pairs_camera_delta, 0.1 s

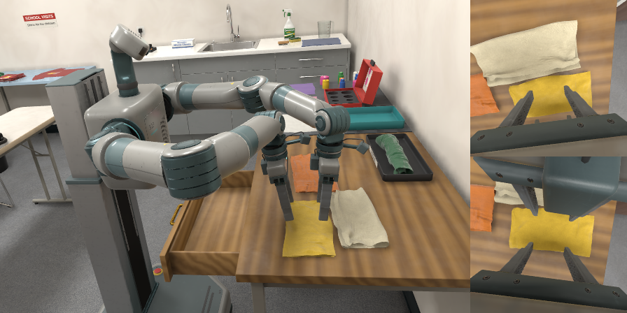R 153 145 1111, 26 88 39, -13 44 -89, 80. L 246 142 1096, 0 90 44, -13 43 -89, 80. Base. Camera 1497, -9 -90 -42

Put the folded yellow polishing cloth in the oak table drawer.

R: position x=+0 y=+2 z=-3 rotation rx=-0.2 ry=+0.0 rz=+0.1 | L: position x=+0 y=+2 z=-4 rotation rx=-0.1 ry=+0.1 rz=-0.2 | base forward=+0 left=+0 turn_left=+0.0
